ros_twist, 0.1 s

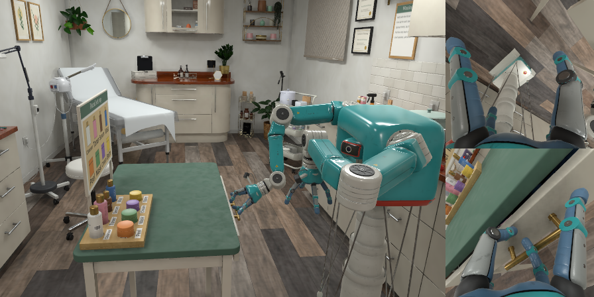R 567 -59 774, 87 14 -47, -47 -7 -88, 15, tips 0 -14 123, 92 0 112, 0 14 123, -96 0 109. L 318 214 923, 0 -1 -100, 100 7 0, 126, tips 0 73 123, 95 0 109, 0 -73 123, -97 0 108. Base. Camera 583 1290 1426, 2 -96 -29, -100 -3 2

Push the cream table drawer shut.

right_twist: {linear: {x: 0.014, y: 0.002, z: 0.000}, angular: {x: 0.00, y: 0.00, z: 0.00}}
right_gripper: {position: 0.016}
right_thumb: {thumb_x: 0.000, thumb_y: 0.016, thumb_z: -0.002}
right_index: {index_x: 0.000, index_y: 0.000, index_z: 0.000}
right_middle: {middle_x: 0.000, middle_y: 0.000, middle_z: 0.000}
right_ring: {ring_x: 0.000, ring_y: 0.000, ring_z: 0.000}
left_twist: {linear: {x: 0.000, y: 0.000, z: 0.000}, angular: {x: 0.00, y: 0.00, z: 0.00}}
left_gripper: {position: 0.126}
left_thumb: {thumb_x: 0.000, thumb_y: 0.000, thumb_z: 0.000}
left_index: {index_x: 0.000, index_y: 0.000, index_z: 0.000}
left_middle: {middle_x: 0.000, middle_y: 0.000, middle_z: 0.000}
left_ring: {ring_x: 0.000, ring_y: 0.000, ring_z: 0.000}
cmd_vel: {linear: {x: 0.000, y: 0.000}, angular: {z: 0.00}}
